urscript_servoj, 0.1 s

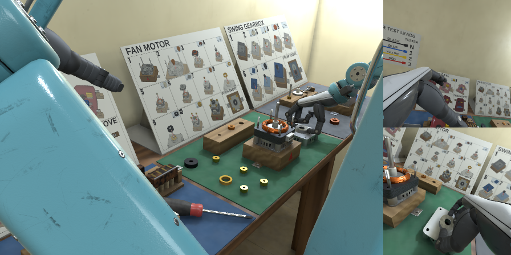R joints 16 60 -46 79 91 -19 -4, 426 -379 21, 0 37 -93, 100 0 0, 20, tips 17 22 106, 17 70 107, 6 44 68. L joints -2 23 50 129 82 -86 33, 357 351 372, 32 -80 -50, -95 -30 -13, 96, tips 15 12 123, 21 -106 124, 4 -106 125. Torso joints 475. Base. Camera 6 528 484, 62 -65 -43, -72 -69 2
servoj([0.2710, 1.0432, -0.7987, 1.3751, 1.5923, -0.3363, -0.0679]) # right
rq_move(202) # right
set_thumb([0.017, 0.022, 0.106]) # right
set_index([0.017, 0.070, 0.107]) # right
set_middle([0.006, 0.044, 0.068]) # right
servoj([-0.0427, 0.4058, 0.8755, 2.2543, 1.4382, -1.5002, 0.5708]) # left
rq_move(0) # left
set_thumb([0.015, 0.012, 0.123]) # left
set_index([0.021, -0.106, 0.124]) # left
set_middle([0.004, -0.106, 0.125]) # left
set_torso([0.475])
set_base([0.000, 0.000, 0.0000])

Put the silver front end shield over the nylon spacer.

servoj([0.2702, 1.0497, -0.7995, 1.3841, 1.5865, -0.3340, -0.0569]) # right
rq_move(241) # right
set_thumb([0.017, 0.026, 0.105]) # right
set_index([0.017, 0.064, 0.106]) # right
set_middle([0.006, 0.044, 0.066]) # right
set_base([0.000, 0.000, 0.0001])
